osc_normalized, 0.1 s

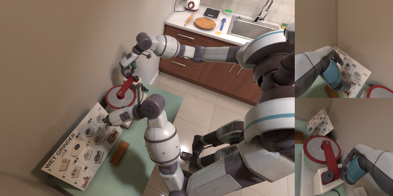R 733 -169 266, 0 0 -100, 76 65 0, 10, tips 19 37 152, 25 80 154, 8 56 78. L 636 213 365, 49 -30 -82, -55 -84 -2, 45, tips 21 -13 153, 21 -103 155, 9 -54 93. Base. Camera 383 512 1030, 16 -56 -81, -94 -34 4

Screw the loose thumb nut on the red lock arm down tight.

[0.004, -0.005, 0.002, 0.001, 0.000, -0.033, 1.00, 0.000, 0.000, 0.000, 0.000, 0.000, 0.000, 0.000, 0.000, 0.000, 0.000, 0.000, 0.000, 0.000, 0.000, 0.000, 0.24, 0.000, 0.000, 0.000, 0.000, 0.000, 0.000, 0.000, 0.000, 0.000, 0.000, 0.000, 0.000]
